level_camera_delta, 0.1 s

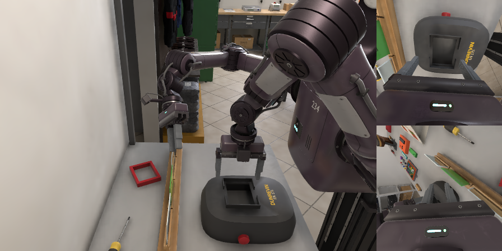R -32 453 678, 10 69 -71, -50 66 57, 28. L 151 504 613, 0 100 0, 100 0 -2, 104. Base. Camera 666, 1 49 87, 100 -1 0

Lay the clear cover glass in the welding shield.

R498500483502487512500 L500500500 B500500500
